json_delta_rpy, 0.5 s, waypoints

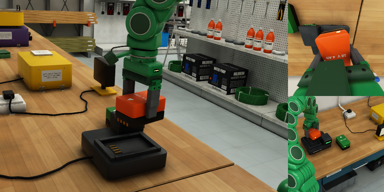R 363 513 161, 0 -1 -100, -98 -20 0, 78. Camera -316 923 458, 81 -50 -32, -50 -86 8

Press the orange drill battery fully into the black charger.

{"arm": {"position": {"x": 3.5, "y": 26.9, "z": -12.9}, "rotation": {"roll": 0.8, "pitch": 0.0, "yaw": -11.9}, "grip": 0.68}}
